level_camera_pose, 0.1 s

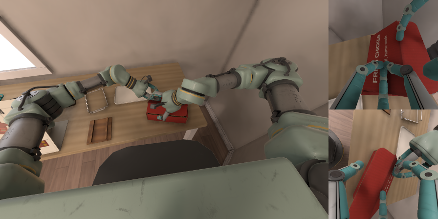R -14 452 327, -43 82 37, 15 -34 93, 101, tips 0 -58 147, 50 29 147, -52 29 147. L -34 490 407, 77 64 -4, 24 -35 -91, 0, tips 0 8 147, 7 -3 147, -6 -3 147. Base. Head -8 56. Camera 629, 0 83 56, 100 0 0
R496613332457582537515466593101t500500500i500500500m500500500 L491622352577564496524465409000t500500500i500500500m500500500 B500500500 E500500

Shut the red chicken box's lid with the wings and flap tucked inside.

R499609333456582537515466593102m500501500 L491623352577564496524465409000t500497498i495504498m503503498 E501500
